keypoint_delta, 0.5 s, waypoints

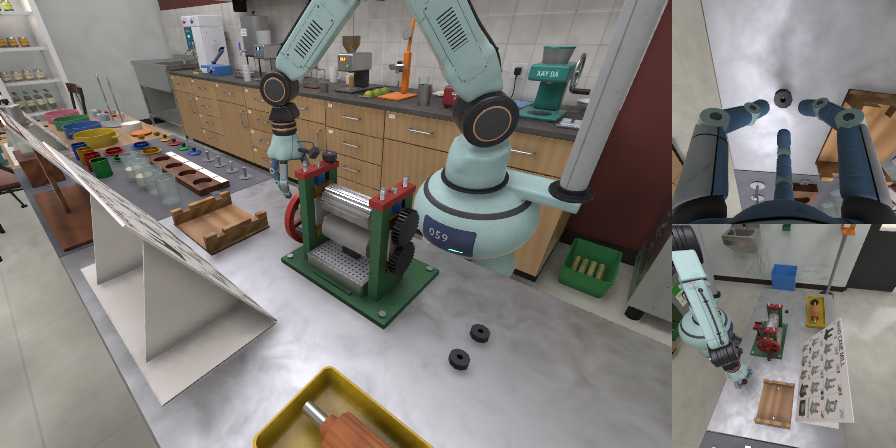R -126 359 770, 1 100 0, -91 0 -41, 39, tips 0 -28 146, 24 14 146, -24 14 147. Base. Camera 424, -1 52 85, 100 1 0

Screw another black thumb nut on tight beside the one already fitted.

R502534500496499498505499503t500504500i497498500m504498500 B500500500
